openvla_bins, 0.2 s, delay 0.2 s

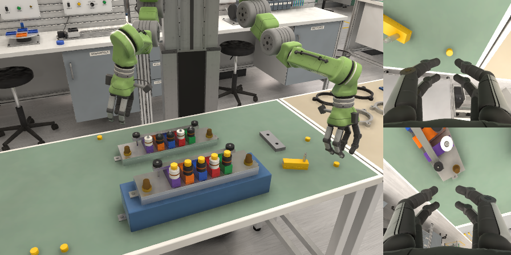R -233 -39 1068, -20 82 53, -12 52 -85, 33, tips 18 -25 147, 18 24 146, -18 24 146, -18 -25 147. L 481 73 1053, 12 94 32, 88 -25 41, 27, tips 18 22 147, 18 -21 146, -18 -22 146, -18 22 147. Base. Camera 680, 0 -85 -52

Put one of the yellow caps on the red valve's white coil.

119 127 126 127 132 131 68 128 128 128 128 128 128 128 128 128 128 128 128 128 129 129 128 128 128 55 128 128 128 128 128 128 128 128 128 128 128 128 128 128 128
